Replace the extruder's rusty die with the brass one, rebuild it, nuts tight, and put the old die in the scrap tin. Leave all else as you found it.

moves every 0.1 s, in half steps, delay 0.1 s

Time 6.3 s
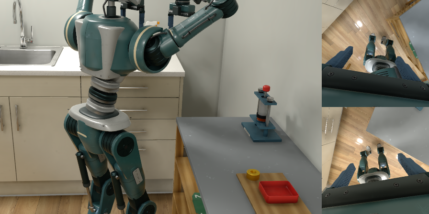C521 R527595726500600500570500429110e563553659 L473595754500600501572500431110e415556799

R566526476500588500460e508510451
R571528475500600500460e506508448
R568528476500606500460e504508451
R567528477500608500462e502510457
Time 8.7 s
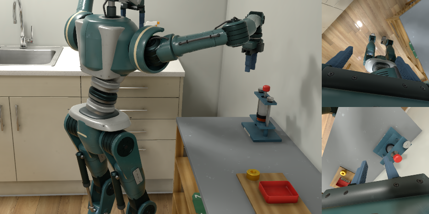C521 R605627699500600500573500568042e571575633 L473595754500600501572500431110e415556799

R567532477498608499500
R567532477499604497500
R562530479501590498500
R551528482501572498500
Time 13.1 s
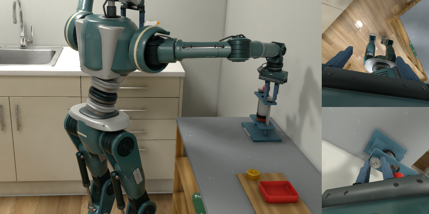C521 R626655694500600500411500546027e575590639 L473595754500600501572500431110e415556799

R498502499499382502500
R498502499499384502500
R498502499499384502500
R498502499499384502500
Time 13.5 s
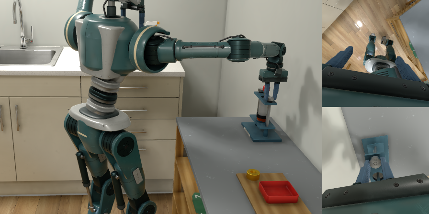C521 R626655694500600501408500462027e575591638 L473595754500600501572500431110e415556799

R498502499497384501500
R498502499497384501500e501500503
R500502500499384502500
R500502500499384502500
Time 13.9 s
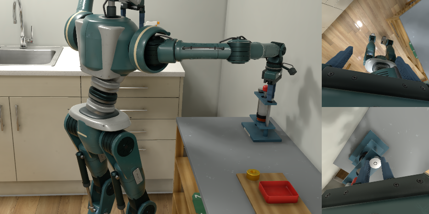C521 R626655694500600501470501405027e575591638 L473595754500600501572500431110e415556799

R498502499497384501500
R498502499497384501500e501498503
R498502499497410501500
R500502500497456501500
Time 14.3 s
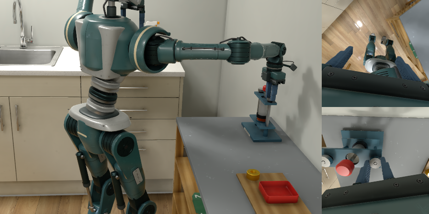C521 R626655694500600501551501414027e575591638 L473595754500600501572500431110e415556799

hold
hold
R500502500500550500510
R500502500500600500509
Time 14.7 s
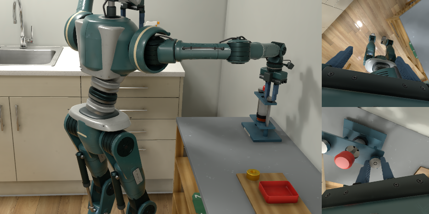C521 R626655694500600501557501418028e575592638 L473595754500600501572500431110e415556799

R500500500498618499500
R500498500498618499500e499494502
R500500500501620498500
R500500500501620498500
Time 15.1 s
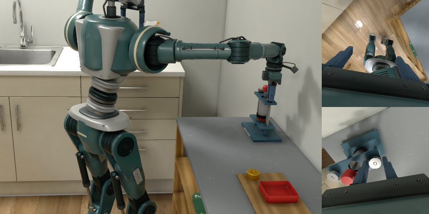C521 R626656694500600500474500404036e575591638 L473595754500600501572500431110e415556799

R500500500500620500500
R500500500500618500500e499494502
R500500500501618498500
R500500500501620498500
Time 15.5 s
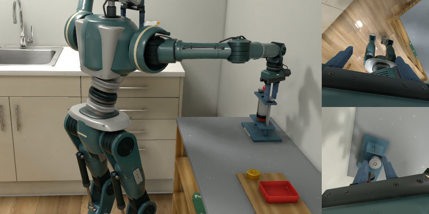C521 R626656694500600500408500460036e575590639 L473595754500600501572500431110e415556799

R500500500501620498500e500496500
R500500500500618500500
R502498501500618500500
R500500500501620498500e501490503
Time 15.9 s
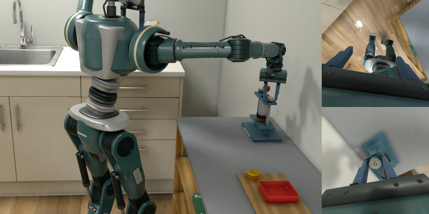C521 R626656694500600500411500546036e575590639 L473595754500600501572500431110e415556799

R500500500501620498500
R500500500501618498500
R500500500500618500500
R500500500500620500500
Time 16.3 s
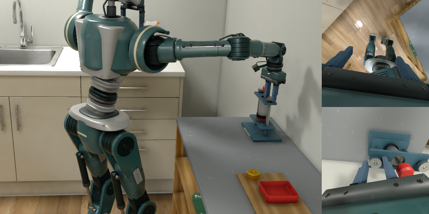C521 R626656694500600500481500598036e575589639 L473595754500600501572500431110e415556799

R500500500500620500500
R500500500501618498500e501492503
R500500500501618498500
R499500502500620500500
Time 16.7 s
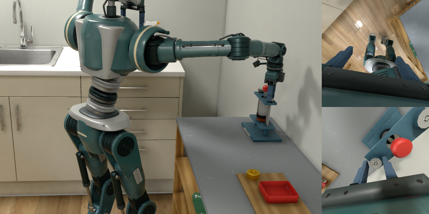C521 R626656694500600500564500577036e575588639 L473595754500600501572500431110e415556799

R500500500500620500500
R500500500500618500500
R500500500501618498500e499490502
R500500500500612500500
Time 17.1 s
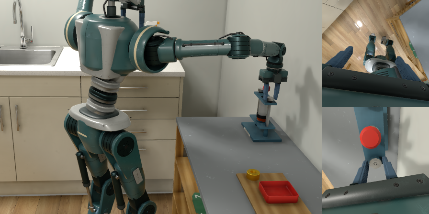C521 R626656694500600500600500498036e575587640 L473595754500600501572500431110e415556799

R500500500500570500500
R501500498500526500500
hold
R500500500
